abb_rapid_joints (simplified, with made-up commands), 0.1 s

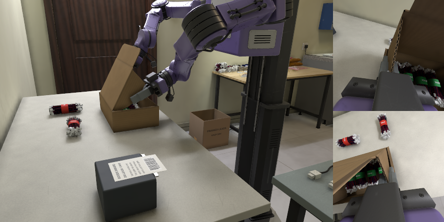R joints 97 54 60 123 -120 -66 103, 510 -167 138, 57 8 -82, 8 -100 -4, 6. L joints 80 25 58 116 -134 -119 166, 491 89 115, 89 18 -43, 22 -98 3, 7. Torso joints 795. Base. Camera 591 975 379, -23 -91 -33, -97 24 0
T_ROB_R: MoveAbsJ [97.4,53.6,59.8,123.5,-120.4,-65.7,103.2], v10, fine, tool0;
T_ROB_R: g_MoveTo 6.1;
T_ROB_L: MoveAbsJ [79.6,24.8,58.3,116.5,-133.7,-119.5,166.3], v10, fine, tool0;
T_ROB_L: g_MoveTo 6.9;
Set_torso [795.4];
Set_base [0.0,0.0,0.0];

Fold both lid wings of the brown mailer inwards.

T_ROB_R: MoveAbsJ [95.0,55.0,58.9,125.4,-129.6,-65.5,106.6], v100, fine, tool0;
T_ROB_R: g_MoveTo 4.0;
T_ROB_L: MoveAbsJ [76.6,24.1,56.8,115.1,-138.7,-122.9,168.4], v150, fine, tool0;
T_ROB_L: g_MoveTo 7.6;
Set_torso [796.4];
Set_base [-0.1,0.0,0.0];
